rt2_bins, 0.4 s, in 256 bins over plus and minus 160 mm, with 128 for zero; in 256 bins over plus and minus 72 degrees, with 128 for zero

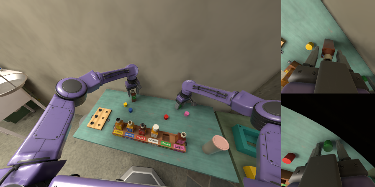R 594 -257 763, 0 0 -100, 55 -83 0, 50. L 633 110 828, 0 0 -100, 49 -87 0, 60. Base. Head 5 46. Camera 131 7 1361, 69 6 -72, 9 -100 0

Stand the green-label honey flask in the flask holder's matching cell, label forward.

0 128 128 128 128 128 128 118 128 128 127 128 128 128 92 128 128 128 128 128
